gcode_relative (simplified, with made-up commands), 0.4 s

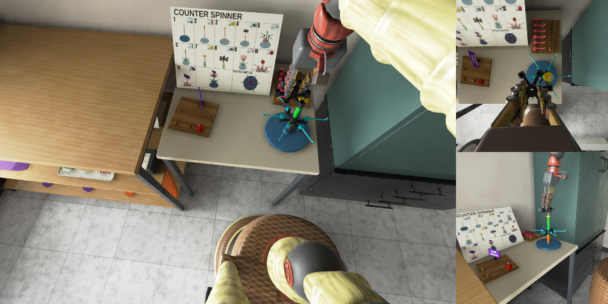R 470 122 289, 21 4 -98, 16 -99 -1, 25. Base. Camera 32 207 731, 41 10 -91, 24 -97 0

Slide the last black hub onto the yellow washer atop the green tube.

G91 G1 X29.9 Y-39.8 Z17.2 A-0.1 B0.1 C-2.2 S0.4
